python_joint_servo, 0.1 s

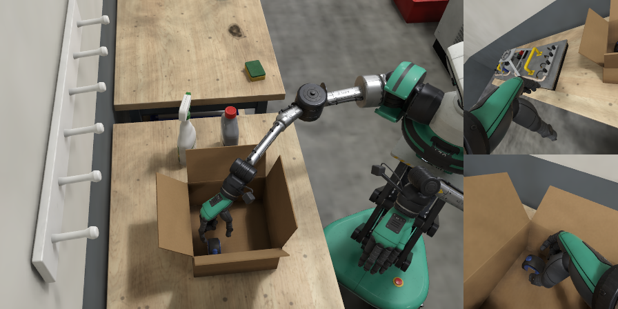R joints 95 45 -98 48 85 -41 51, 730 -406 107, 25 33 -91, 82 -58 1, 39, tips 15 10 124, 15 84 125, 6 44 74, -10 40 66, -22 39 60. L joints 99 12 -64 76 54 -97 54, 582 -11 297, 0 0 -100, -100 0 0, 96, tips 15 12 123, 21 -106 124, 4 -106 125, -13 -107 122, -28 -104 102. Torso joints 290. Camera 1262 8 1376, -50 -35 -79, -61 79 4
right.servo_j([1.652, 0.784, -1.705, 0.835, 1.486, -0.721, 0.891])
right.gripper.move(0.039)
right.move_thumb(0.015, 0.010, 0.124)
right.move_index(0.015, 0.084, 0.125)
right.move_middle(0.006, 0.044, 0.074)
right.move_ring(-0.010, 0.040, 0.066)
right.move_little(-0.022, 0.039, 0.060)
left.servo_j([1.720, 0.206, -1.115, 1.322, 0.942, -1.701, 0.941])
left.gripper.move(0.096)
left.move_thumb(0.015, 0.012, 0.123)
left.move_index(0.021, -0.106, 0.124)
left.move_middle(0.004, -0.106, 0.125)
left.move_ring(-0.013, -0.107, 0.122)
left.move_little(-0.028, -0.104, 0.102)
torso.move(0.290)

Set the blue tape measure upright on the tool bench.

right.servo_j([1.636, 0.779, -1.704, 0.826, 1.479, -0.704, 0.894])
right.move_index(0.015, 0.083, 0.125)
right.move_middle(0.006, 0.044, 0.075)
right.move_ring(-0.010, 0.040, 0.067)
right.move_little(-0.021, 0.039, 0.060)
